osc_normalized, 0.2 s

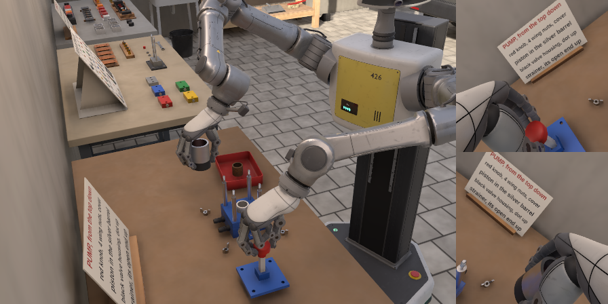R 681 -141 142, 0 1 -100, 93 -36 0, 44, tips 13 19 134, 25 76 135, 6 82 135, -12 76 131. L 787 197 122, 0 0 -100, -93 37 0, 28, tips 15 -27 134, 26 -71 135, 7 -71 135, -11 -47 60. Camera 1304 718 785, -55 -66 -51, -75 66 -5

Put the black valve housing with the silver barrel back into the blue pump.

[-0.010, 0.233, 0.175, 0.000, -0.001, 0.014, 0.44, 0.000, 0.000, 0.000, 0.000, 0.000, 0.000, 0.000, 0.000, 0.000, 0.000, 0.000, 0.000, 0.000, 0.000, 0.000, 0.000, 0.000, 0.000, 0.75, 0.000, 0.000, 0.000, 0.000, 0.000, 0.000, 0.000, 0.000, 0.000, 0.000, 0.000, 0.000]
